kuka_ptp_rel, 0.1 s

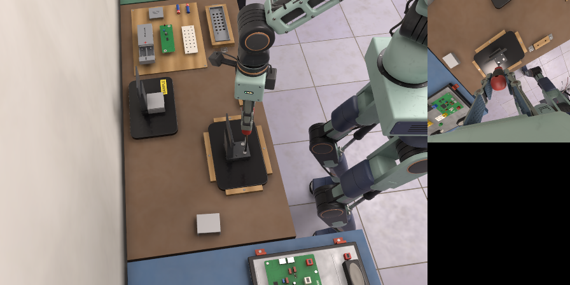R joints -54 25 -41 112 20 51 11, 440 150 1002, 0 -1 -100, -14 -99 1, 31. Torso joints 387. Base. Camera 497 722 1809, 3 -52 -85, -100 -2 -2

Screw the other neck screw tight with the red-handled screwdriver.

PTP_REL {A1 2.47, A2 -0.93, A3 3.13, A4 0.20, A5 -1.61, A6 -0.48, A7 -10.88}
GRIP(0.0)
